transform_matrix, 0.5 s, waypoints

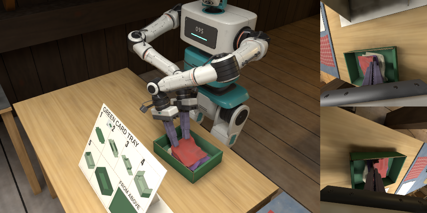R 388 202 71, 25 45 -86, -4 89 45, 4. L 457 207 71, -3 45 -89, 5 -89 -45, 2. Base. Camera 1053 871 920, -50 -64 -59, -79 62 0
right matrix: -0.967 -0.042 0.251 0.388 0.077 0.891 0.447 0.202 -0.243 0.452 -0.858 0.071; gripper: 0.004
left matrix: 0.998 0.049 -0.028 0.457 0.056 -0.890 0.452 0.207 -0.003 -0.453 -0.892 0.071; gripper: 0.002
base: 0.000 0.000 0.000

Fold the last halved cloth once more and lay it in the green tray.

right matrix: -0.966 -0.044 0.254 0.389 0.064 0.913 0.402 0.193 -0.250 0.405 -0.880 0.061
left matrix: 0.998 0.048 -0.030 0.458 0.056 -0.911 0.409 0.198 -0.007 -0.410 -0.912 0.062; gripper: 0.017
